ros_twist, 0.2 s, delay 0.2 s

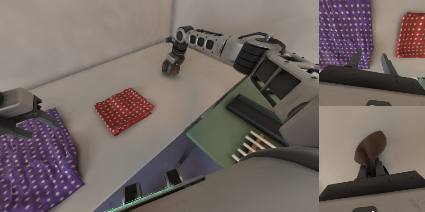R 641 -255 835, 25 15 -96, 52 -85 0, 17. L 337 245 941, 12 2 -99, 20 -98 1, 55. Base. Head -17 52. Camera 112 -22 1213, 59 -18 -78, -30 -96 0

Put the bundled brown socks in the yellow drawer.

right_twist: {linear: {x: -0.025, y: 0.004, z: 0.078}, angular: {x: 0.01, y: 0.04, z: -0.10}}
right_gripper: {position: 0.009}
left_twist: {linear: {x: 0.000, y: 0.000, z: 0.000}, angular: {x: 0.00, y: 0.00, z: 0.00}}
left_gripper: {position: 0.055}
cmd_vel: {linear: {x: 0.000, y: 0.000}, angular: {z: 0.00}}
head: {pan: 0.00, tilt: 0.00}
